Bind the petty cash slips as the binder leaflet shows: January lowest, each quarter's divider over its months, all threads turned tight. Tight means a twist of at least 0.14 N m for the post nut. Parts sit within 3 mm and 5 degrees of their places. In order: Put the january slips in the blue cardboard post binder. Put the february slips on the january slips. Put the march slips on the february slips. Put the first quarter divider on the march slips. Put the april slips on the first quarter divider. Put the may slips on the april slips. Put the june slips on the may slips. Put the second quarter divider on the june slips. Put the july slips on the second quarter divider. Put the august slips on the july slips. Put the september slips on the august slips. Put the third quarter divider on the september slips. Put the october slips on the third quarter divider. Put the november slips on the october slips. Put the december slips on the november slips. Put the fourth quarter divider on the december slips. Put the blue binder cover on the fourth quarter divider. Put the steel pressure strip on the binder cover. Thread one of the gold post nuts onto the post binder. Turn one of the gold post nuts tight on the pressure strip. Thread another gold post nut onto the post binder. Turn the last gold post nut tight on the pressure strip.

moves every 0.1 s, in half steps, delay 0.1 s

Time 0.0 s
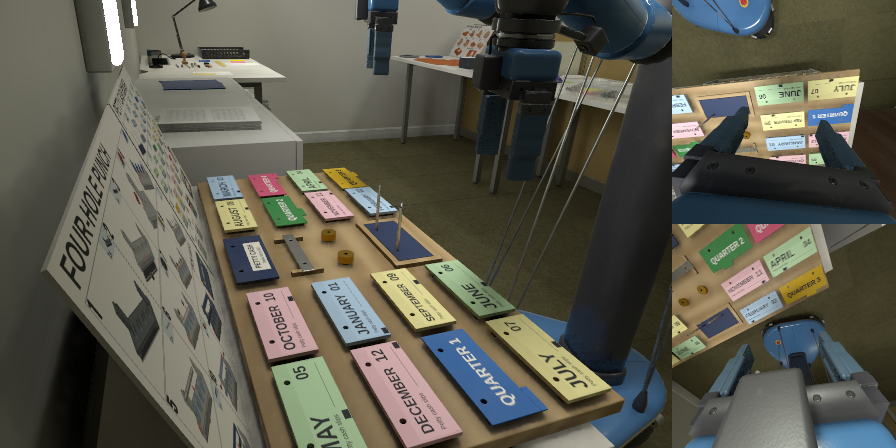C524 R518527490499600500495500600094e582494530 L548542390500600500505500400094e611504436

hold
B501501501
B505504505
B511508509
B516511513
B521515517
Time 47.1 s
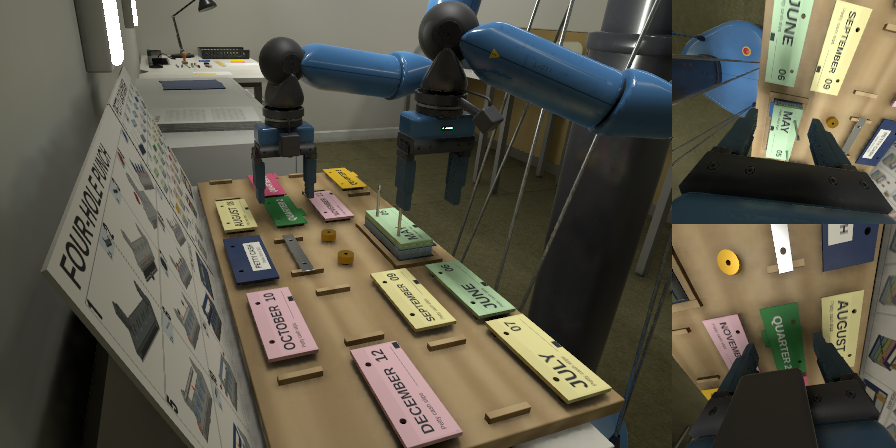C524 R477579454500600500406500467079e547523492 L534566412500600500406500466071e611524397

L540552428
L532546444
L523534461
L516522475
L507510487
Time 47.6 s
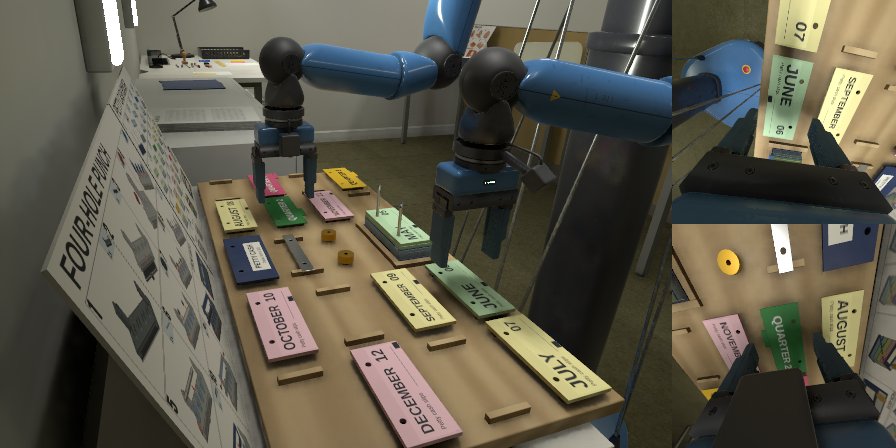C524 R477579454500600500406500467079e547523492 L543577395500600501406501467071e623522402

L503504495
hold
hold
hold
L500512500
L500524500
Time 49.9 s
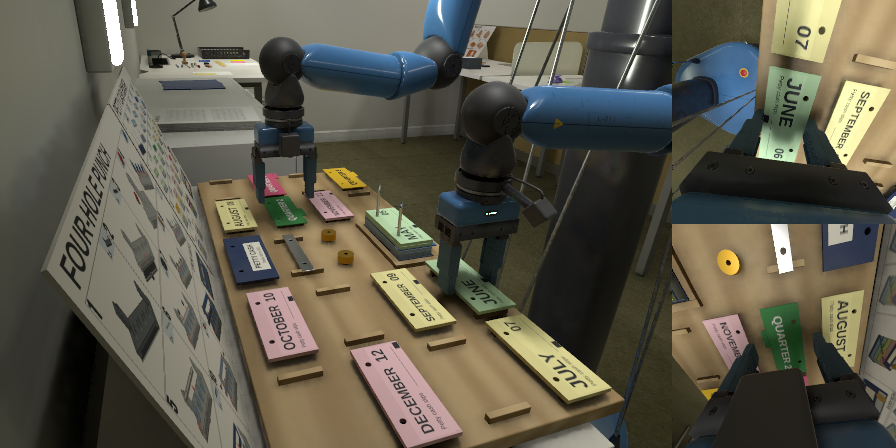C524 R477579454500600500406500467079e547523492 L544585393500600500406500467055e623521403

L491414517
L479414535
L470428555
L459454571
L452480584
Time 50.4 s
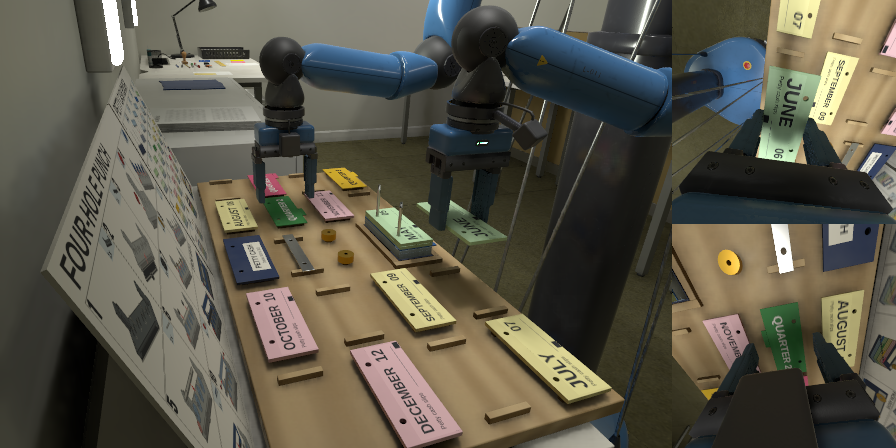C524 R477579454500600500406500467079e547523492 L540565402500600499406500467055e619523399

L448494589
L450498588
L459502576
L469504560
L477504541
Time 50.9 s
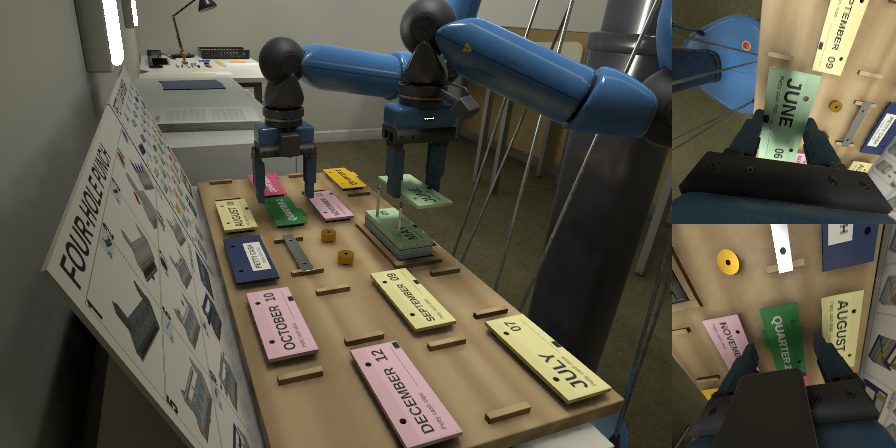C524 R477579454500600500406500467079e547523492 L528564425500600499406500467055e602525399

L486502527
L492502516
L495502509
hold
hold
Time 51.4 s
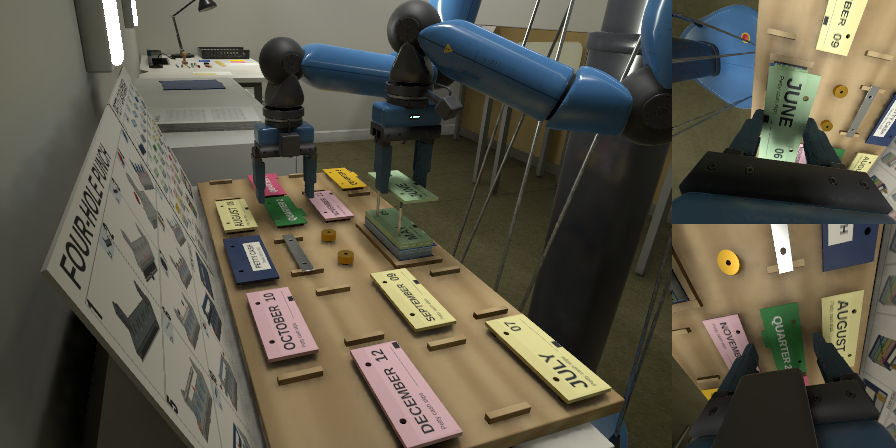C524 R477579454500600500406500467079e547523492 L525565430500600500406500467055e596525401

hold
L502504499
L502510499
L500514500500498500500
L500516500
L500518500
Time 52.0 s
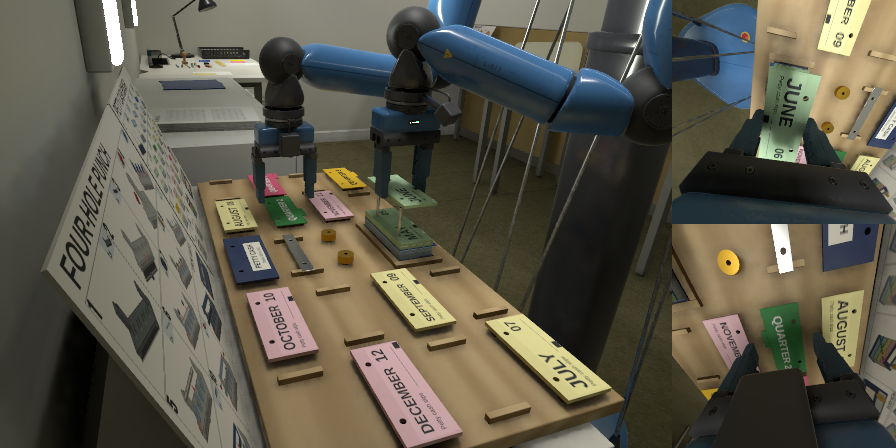C524 R477579454500600500406500467079e547523492 L525567430500600500406500466055e597525401

L500516500
hold
hold
hold
R503512500 L500508500
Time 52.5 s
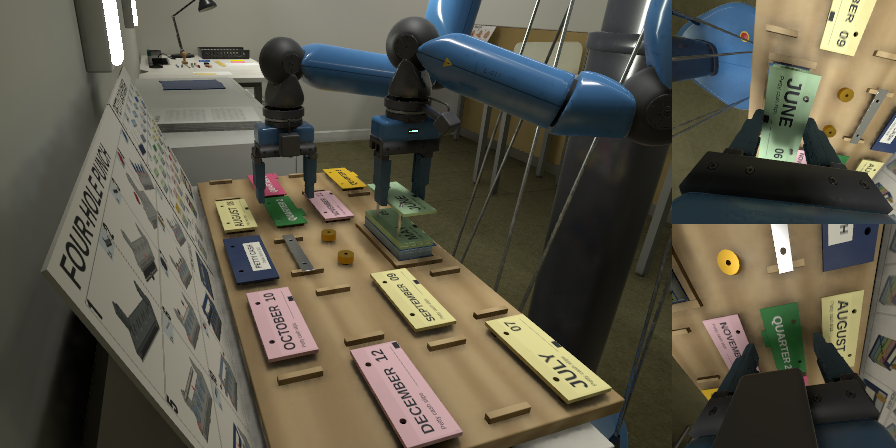C524 R477579454500600500406500467079e547523492 L525570430500600500406500466055e597525400

R506526501 L500520500
R504532499 L500532500
R504532499 L500538500
R502524499 L500530500
R500514500 L502520499
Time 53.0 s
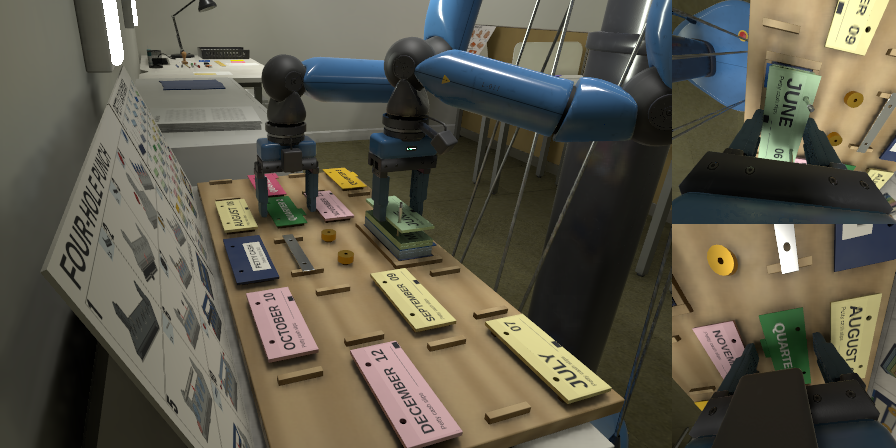C524 R478586453500600500406500467079e547523492 L525578430501600500406500466055e598525400

R500506500 L502512499
L500506500
hold
hold
R500500500500500500478 L500500500500500500516
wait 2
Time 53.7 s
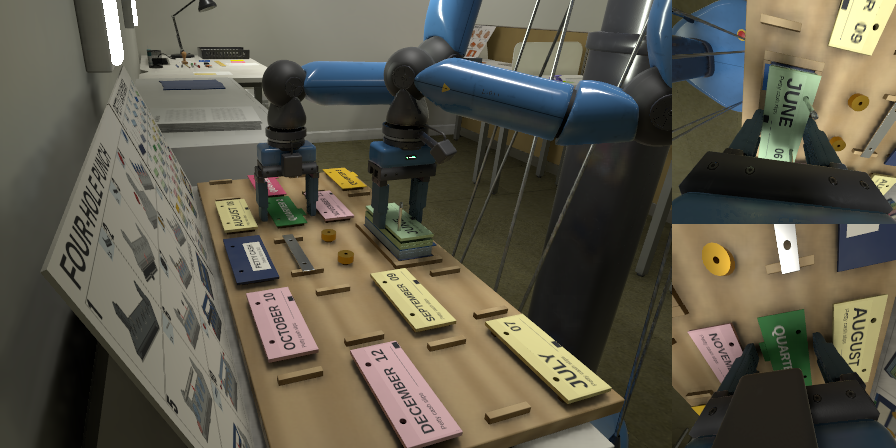C524 R478588453500600500406500467079e547523492 L525580430500600500406500466055e598525400

hold
hold
hold
R500496500500500500493 L501496502
R500484500500500500504 L501484502
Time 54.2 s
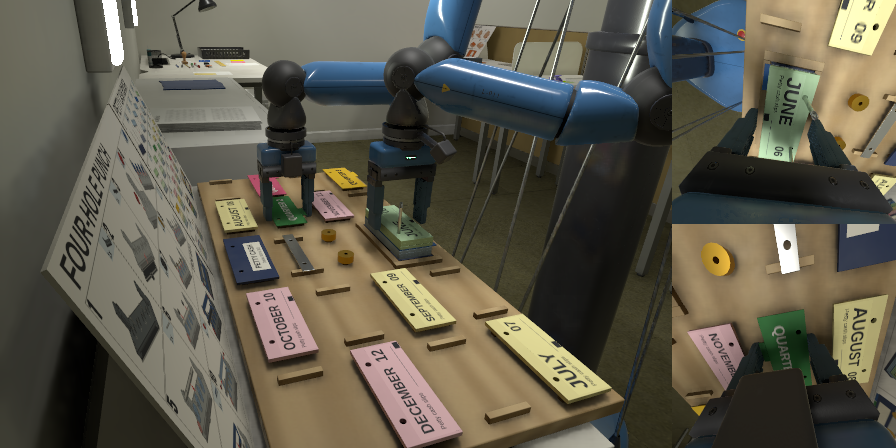C524 R478588453500600500406500467063e547523492 L525580430500600500406500466071e598525400

R503468500 L502468499
R513440494 L505438491
R526418487 L510420477
R547422475 L525440447
R567436465 L539474420
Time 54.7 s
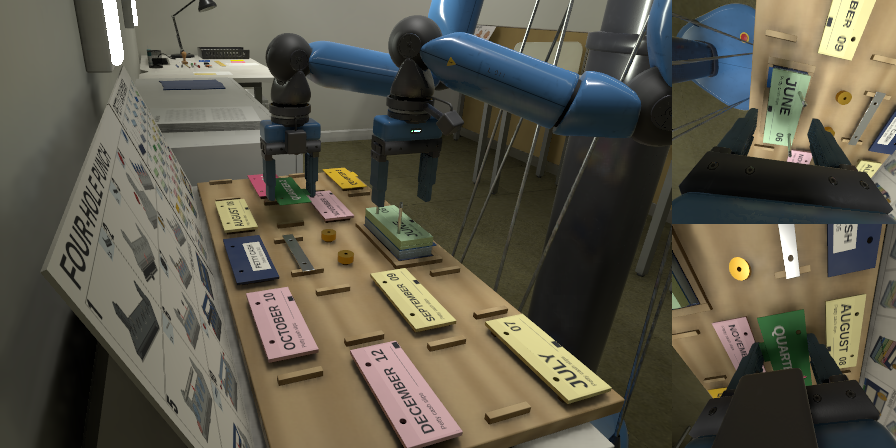C524 R480575452500600500406500467063e549523493 L526567428500600500406500466071e599525400

R580456459 L545498408
R588472456 L547508404
R591484453 L545516406
R591492453 L545522408
R591498453 L545526408
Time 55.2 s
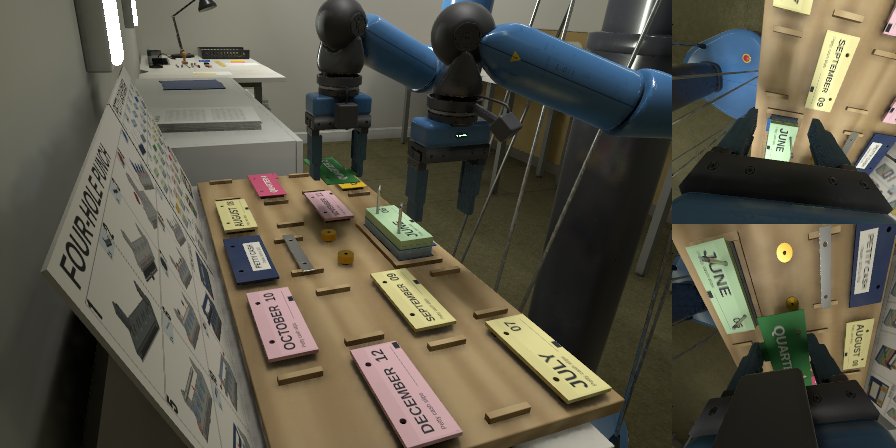C524 R502564440499600500406499467063e557524495 L537566404500600501406500466071e615523399

R589502455 L543528407
R579506461 L543528407
R562506469 L545528408
R544506478 L545528408
R527504486 L542528411
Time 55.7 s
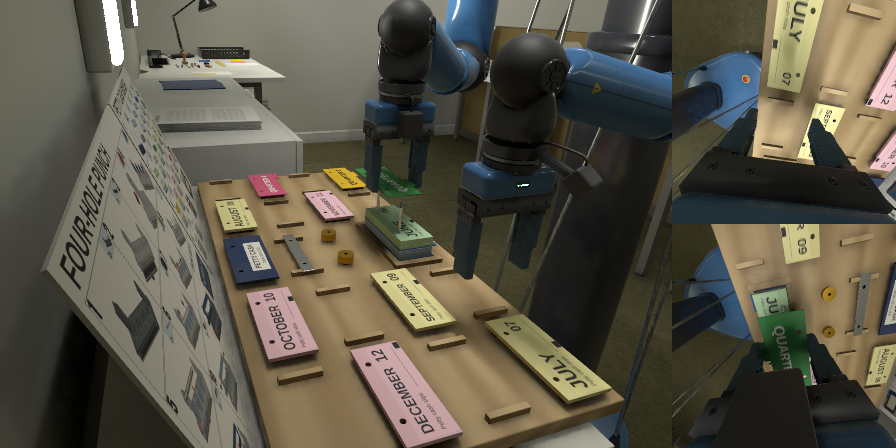C524 R523564429500600500406500467063e561525497 L548573378500600501406500466071e621522409

R515502490 L536524423
R508502494 L527518440
L517510461
L513506477
L507504489
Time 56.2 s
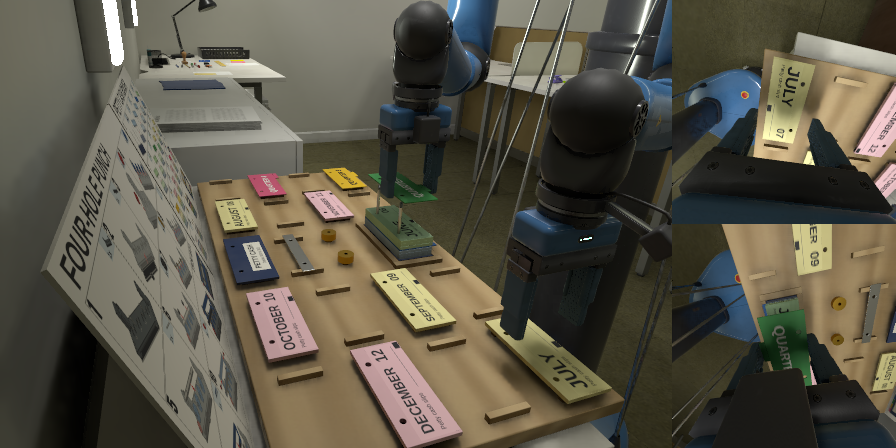C524 R527565426500600500406500467063e561525497 L556579360500600501406500466071e615522414

hold
hold
R500504500
R500510500
R500514500
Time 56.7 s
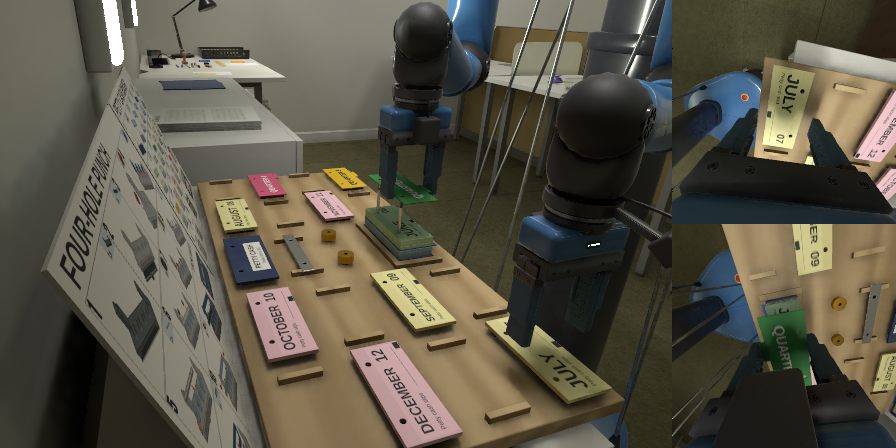C524 R527566426500600500406500467063e561525497 L557579358500600500406500466071e614522414

R500516500 L500498500
R500518500
R500516500
R500508500
hold
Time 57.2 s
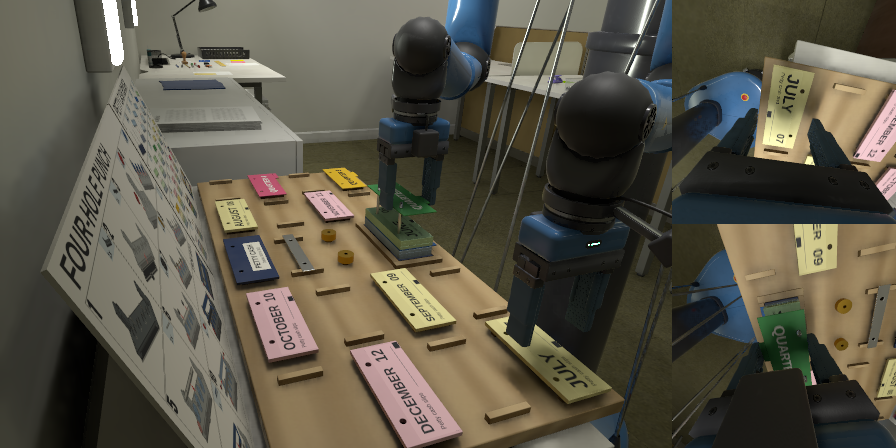C524 R527570426500600500406500467063e561525497 L557579358500600500406500466071e614522414

hold
R500506500 L500512500
R500516500 L499526498
R501528502 L497532500
R500534500 L498530501
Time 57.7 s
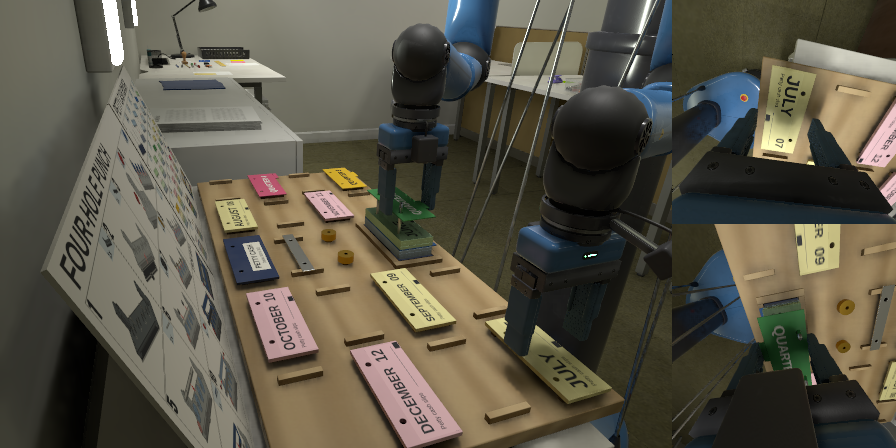C524 R527573426500600500406500467063e562525498 L557583358500600500406500466071e614522414

R500528500 L500522500
R500518500 L500514500
R500510500 L500506500
R501504502
R501502502
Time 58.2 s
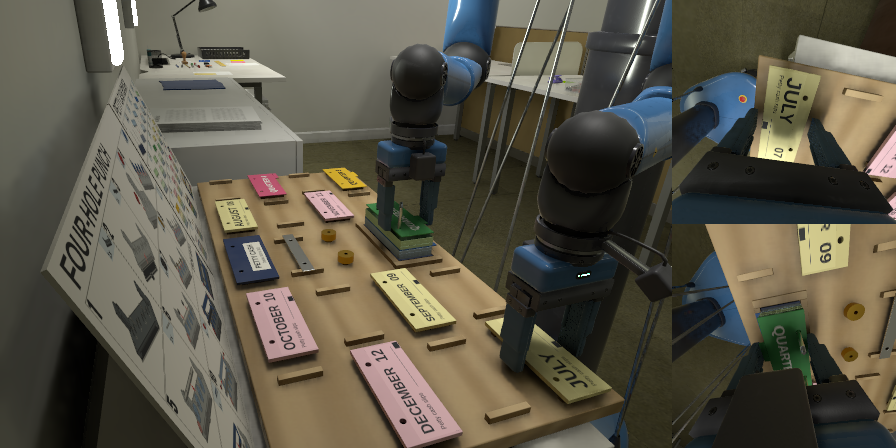C524 R527579426500600500406500467063e562525498 L557588358500600500406500466071e614522414

R500500500
hold
hold
R500500500500500500510 L500500500500502500478
R500500500500500500509
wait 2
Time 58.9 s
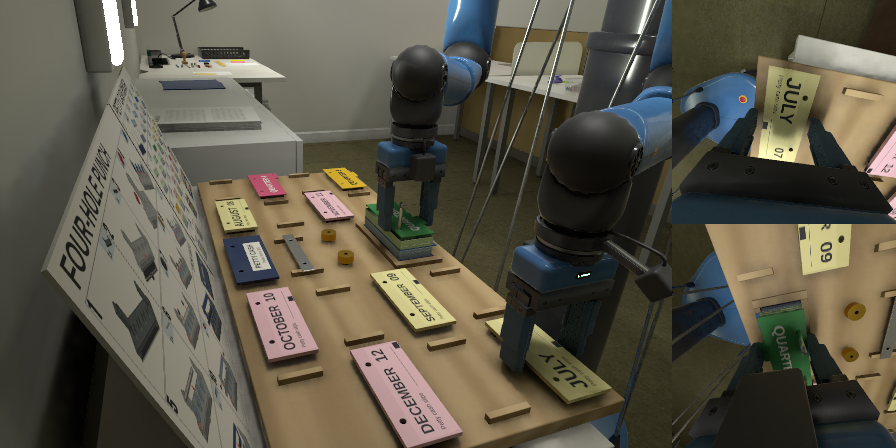C524 R527579426500600500406500467065e562525498 L557588358500600500406500467071e614522414

hold
hold
hold
L500500500500500500493
R500492500 L500492500500500500504
R500480500 L500478500
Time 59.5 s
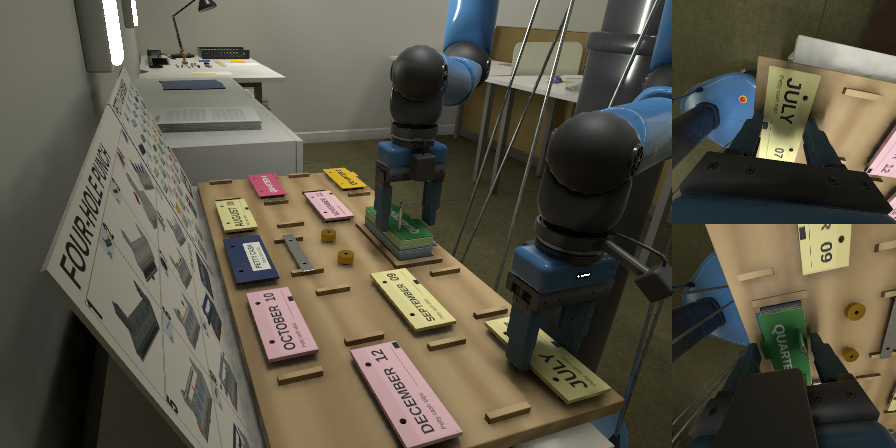C524 R527579426500600500406500467072e562525498 L557587358500600500406500467055e614522414

R494456502 L498456507
R484428505 L491428520
R462432513 L481420541
R431462522 L473434562
R409488527 L466450576
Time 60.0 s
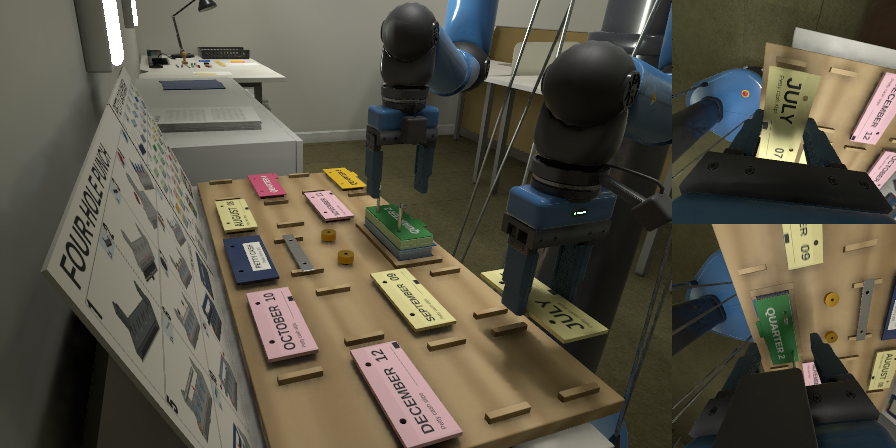C524 R523566428500600499406500467072e561525496 L555573363500600499406500467055e616522413

R403504529 L462466584
R403514529 L458478589
R404520527 L457486590
R404522527 L455492592
R404526527 L457498593
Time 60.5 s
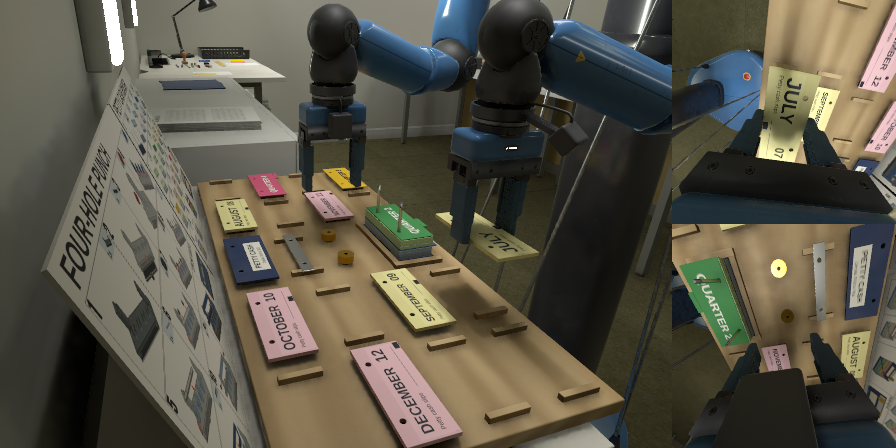C524 R495567437501600500406501467072e553524491 L543564388500600499406500467055e620522405

R406528529 L457500593
R407528528 L457500593
R407526528 L457500593
R406526529 L457500593
R415524524 L460502585
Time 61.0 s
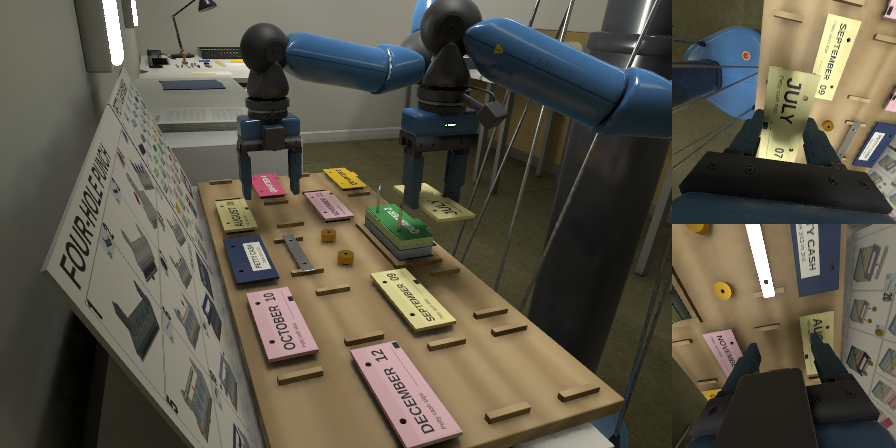C524 R469575445501600500406501467072e539520486 L532564414500600499406500467055e609524398

R431520519 L466504570
R450514514 L475504553
R472508510 L485504535
R487502506 L491502520501500502500
L496500511
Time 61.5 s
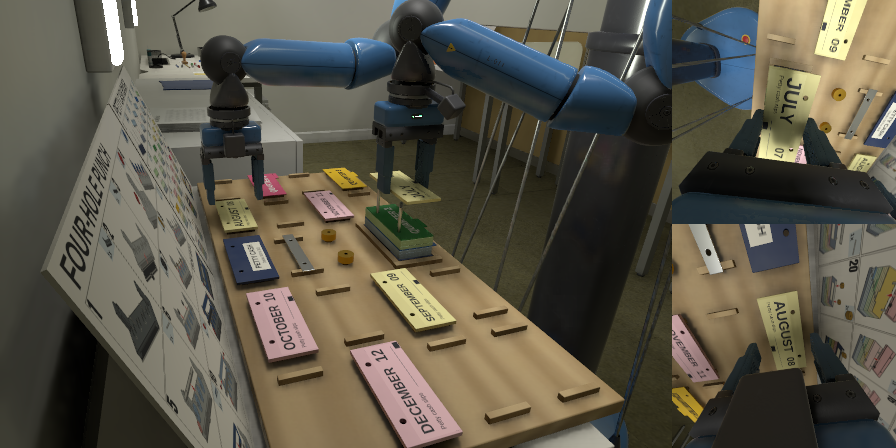C524 R455579450501600500406501467072e527515484 L525565429500600500406500467055e597525400

hold
L498500501
L498500501
hold
hold
L502504499
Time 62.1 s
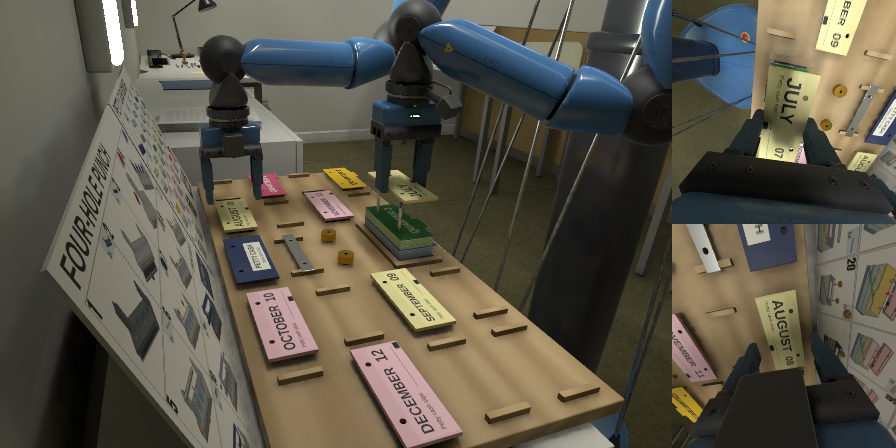C524 R454579450500600500406500467072e526515484 L525565430500600500406500467055e597525401

L503510500
L501516502
L500518500
L500516500
R500500500 L500514500
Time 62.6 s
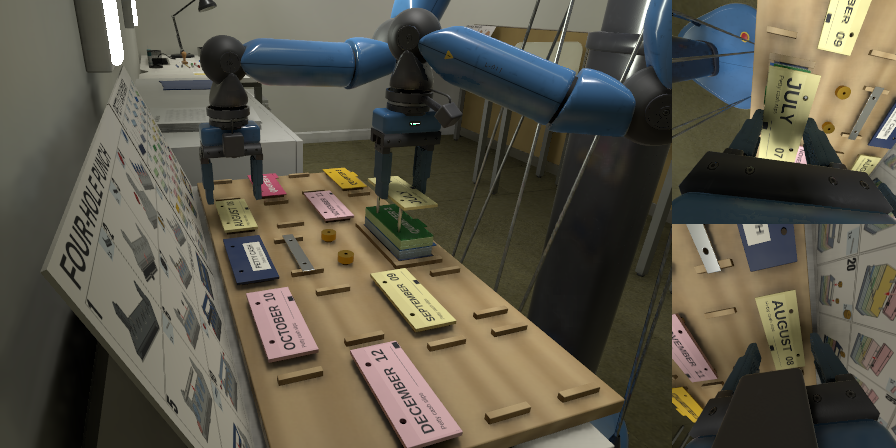C524 R455579450500600500406500467072e526515484 L525567431500600500406500467055e597525400

L500508500
hold
hold
R502512499 L500514500
R502524499 L500530500
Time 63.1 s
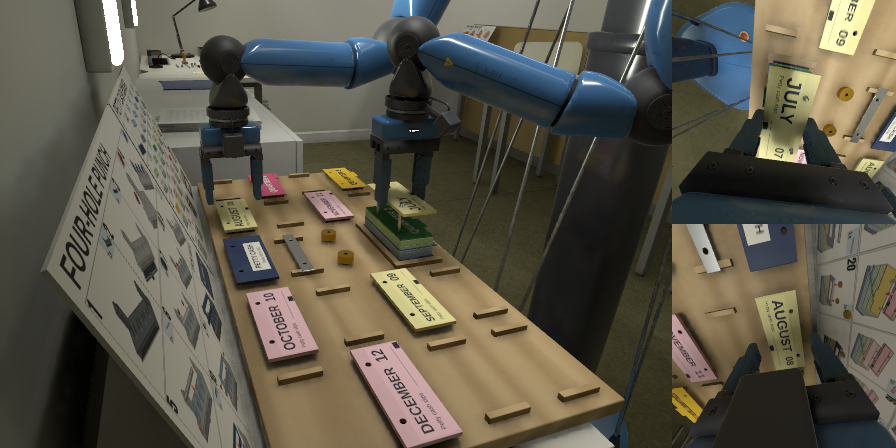C524 R454579450500600500406500467072e526515484 L525570430500600500406500467055e598525400

R502532499 L502534499
R500532500 L500528500
R500524500 L500520500
R500514500 L501512502
hold
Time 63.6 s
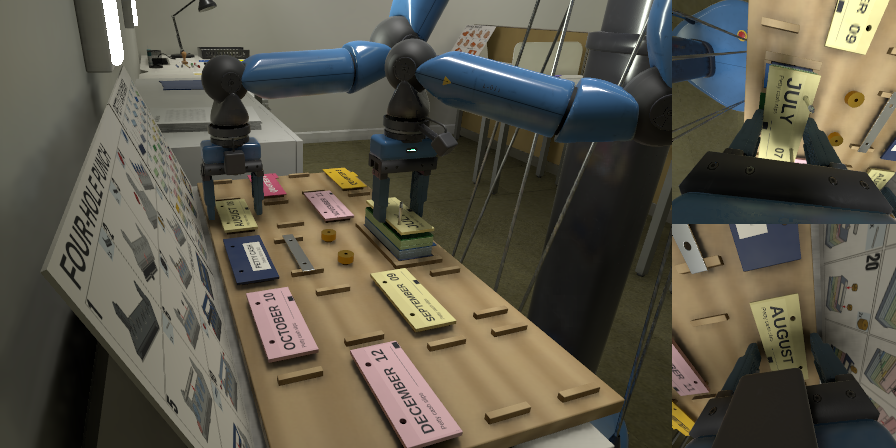C524 R455587450500600500406500467072e526515484 L525578430500600500406500467055e598525400

hold
hold
hold
R500500500500500500477 L502500499500500500516
hold
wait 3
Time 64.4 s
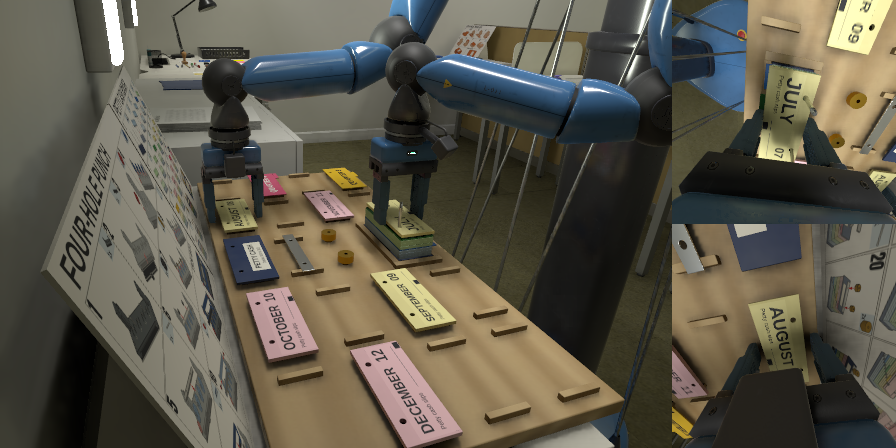C524 R455588450500600500406500467072e525515483 L525578430500600500406500467055e599525400

hold
hold
hold
R500492500500500500493 L500492500
R500476500498498501504 L500478500
